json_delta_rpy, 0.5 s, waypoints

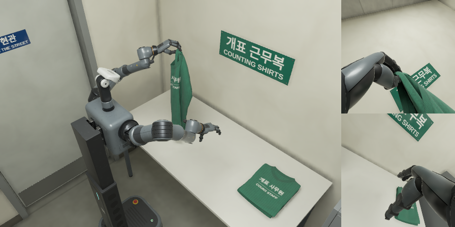R 501 -362 401, 20 0 -98, 96 -18 20, 96, tips 17 -13 122, 29 106 123, 6 107 125, -18 107 121. L 605 22 798, 75 -42 -51, -44 25 -86, 0, tips 16 -45 120, 25 -60 124, 6 -60 124, -13 -55 121. Base. Camera -460 -1176 1668, 48 59 -65, 75 -66 -4

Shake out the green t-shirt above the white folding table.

{"right": {"position": {"x": 79.6, "y": -74.1, "z": 64.9}, "rotation": {"roll": 9.1, "pitch": -5.3, "yaw": -14.8}}, "left": {"position": {"x": -0.2, "y": 0.1, "z": 0.1}, "thumb": {"thumb_x": 3.9, "thumb_y": -18.7, "thumb_z": -9.2}, "index": {"index_x": -1.0, "index_y": 15.7, "index_z": -6.3}, "middle": {"middle_x": 0.0, "middle_y": 7.4, "middle_z": -3.3}, "ring": {"ring_x": -0.1, "ring_y": -0.5, "ring_z": 0.0}}}
